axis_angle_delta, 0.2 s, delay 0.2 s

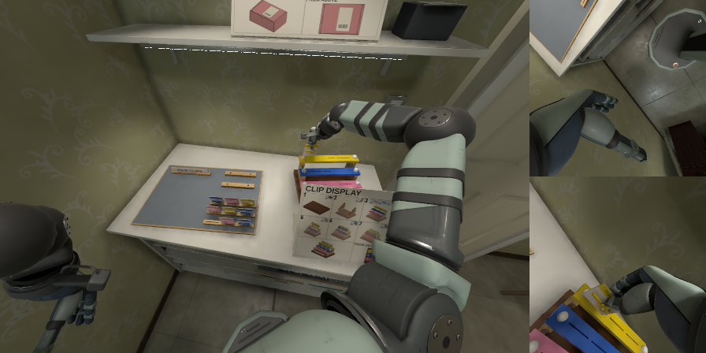R 595 -489 246, 6 -3 -100, 90 -43 7, 0, tips 13 33 105, 20 44 105, 6 44 106, -8 36 47. L 265 248 337, -71 44 -55, -62 0 79, 81, tips 13 10 103, 18 -89 104, 3 -90 105, -11 -90 102. Base. Head -26 47. Camera 126 -36 717, 61 -30 -73, -43 -90 0

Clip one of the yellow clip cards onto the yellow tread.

right position: 1.0 -5.0 -2.1; rotation: 0.07 0.06 1.00 1.0; thumb: 0.0 0.9 -0.3; index: 0.0 -0.2 -0.1; middle: -0.1 -0.5 -0.3; ring: 0.0 0.0 0.0
left position: 0.0 0.0 0.0
base: 0.0 0.0 0.0
